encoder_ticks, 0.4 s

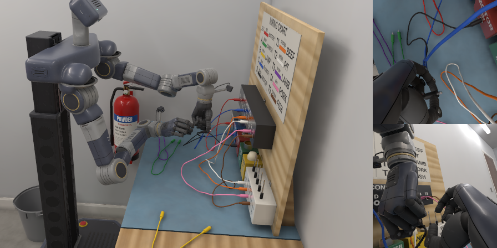R joints 16 27 -85 94 98 100 -57, 504 -70 175, 98 -11 -18, 7 -67 74, 11, tips 17 29 106, 17 66 108, 6 44 74, -10 40 66, -21 40 59. L joints -8 80 -52 53 58 -111 156, 559 -71 163, 15 -60 -79, 21 -76 62, 0, tips 16 -37 105, 20 -56 108, 6 -45 62, -10 -43 56, -22 -42 51. Torso joints 559. Base. Camera 465 -1362 786, 0 91 -41, 100 3 7
2231,2354,1081,3122,3164,3183,1403,11,17,29,106,17,66,108,6,44,74,-10,40,66,-21,40,59,1961,2957,1451,2651,2711,786,3821,0,16,-37,105,20,-56,108,6,-45,62,-10,-43,56,-22,-42,51,559,0,0,2048

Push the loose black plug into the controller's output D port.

2074,2371,1238,2901,3058,3239,1545,11,17,29,106,17,66,108,6,44,74,-10,40,66,-21,40,60,1961,2958,1451,2651,2711,785,3822,0,19,-51,97,21,-41,98,6,-45,63,-11,-42,57,-22,-42,50,559,0,0,2048
